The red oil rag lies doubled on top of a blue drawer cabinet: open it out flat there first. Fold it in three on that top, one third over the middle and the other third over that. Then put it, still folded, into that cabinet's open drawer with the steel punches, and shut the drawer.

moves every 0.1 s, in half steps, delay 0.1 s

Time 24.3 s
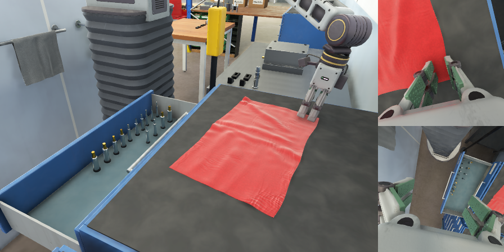C531 R403484482500600501590501457112e326453541 L589585420488599508554500584028e563498507

hold
L500498506
L498500504500500500495
L497500503
L496500501500500500490
L494500500
L496500498500500500493
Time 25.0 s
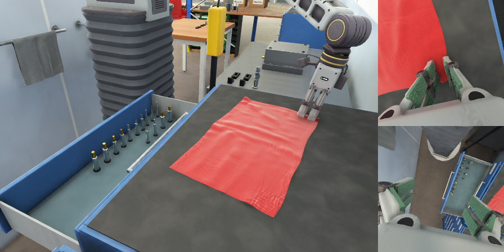C531 R403484483500600501590501457112e326453541 L589585420488599507554500584018e563498507

L495500497
L494500500501500499497
L493500498
L495498497501500501495
L495500497
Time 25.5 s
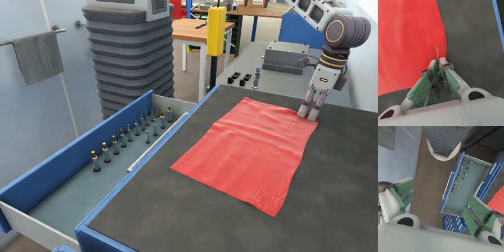C531 R403484483500600501590501457112e326453541 L588586418489599508554500584006e562498506

L493500498
hold
hold
hold
L493480501499502493500
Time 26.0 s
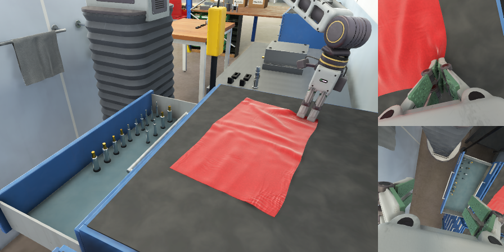C531 R403484483500600501590501457112e326453541 L587586417488599508554500584002e561499504

L488456495497504484500
L480432480495508483500
L472422469494512487500
L460428450491518492500
L453442435492524497500
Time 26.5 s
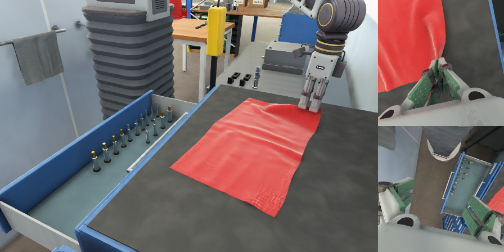C531 R403484483500600501590501457112e326453541 L584574413499600505559497581002e563497508

L446462425493528498500
L445480420493528498500
L445500420492528494500
L448514423489528491500
L450530432485526489500e452504446
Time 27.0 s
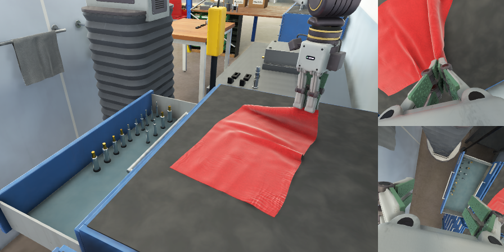C531 R403484482500600501590501457112e326453541 L570567392502600498576500565002e554496494

L458544444484522488500
L470548457482516492500
L479552473483512496510
L488542487485506498505
L492530494489504499517
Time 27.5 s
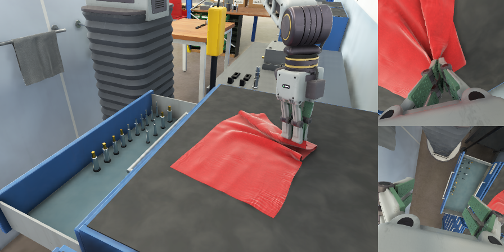C531 R403484483500600501590501457112e326452541 L560579377508598484587501550005e546499485

L495514497492502500500
L492496494494500500500
L492474494
L492456497503500503500
L497444521509496508500
